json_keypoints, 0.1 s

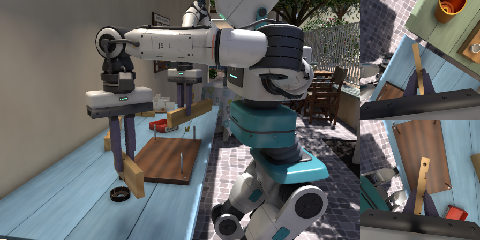R 322 -55 151, 0 0 -100, 79 -61 0, 22. L 500 409 150, 0 0 -100, 91 42 0, 15. Base. Camera 417 970 403, -7 -96 -26, -100 8 -1
{"right": {"points": [322.2, -55.3, 271.2, 305.8, -42.1, 151.2, 338.8, -67.5, 151.1]}, "left": {"points": [499.8, 408.9, 270.5, 515.9, 416.0, 150.5, 484.0, 401.2, 150.5]}, "base": [0.0, 0.0, 0.000]}

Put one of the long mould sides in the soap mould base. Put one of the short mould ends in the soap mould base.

{"right": {"points": [321.8, -55.3, 272.0, 313.9, -48.8, 152.0, 329.8, -61.1, 152.0]}, "left": {"points": [499.5, 408.3, 270.9, 508.8, 412.6, 150.9, 490.3, 404.1, 150.9]}, "base": [0.0, 0.0, 0.115]}
